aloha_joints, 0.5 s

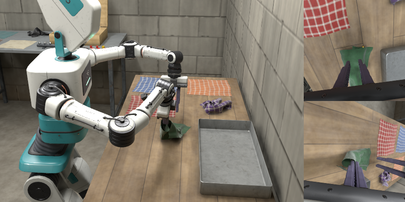R joints 79 30 -74 96 93 -70 75, 484 18 124, 5 54 -84, 19 82 54, 2. L joints 89 40 -85 84 97 -88 -54, 524 185 102, -2 -17 -98, 99 -14 0, 28. Torso joints 334. Base. Camera 432 -1441 876, -1 91 -41, 100 1 0
[1.553, 0.694, -1.485, 1.469, 1.687, -1.537, -0.937, 0.22, 1.370, 0.522, -1.296, 1.682, 1.616, -1.220, 1.315, 0.02, 0.334, 0.000, 0.000, 0.000]

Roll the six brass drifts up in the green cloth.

[1.556, 0.712, -1.496, 1.472, 1.688, -1.533, -0.953, 0.22, 1.375, 0.504, -1.314, 1.670, 1.600, -1.236, 1.326, 0.00, 0.334, 0.000, 0.000, 0.000]
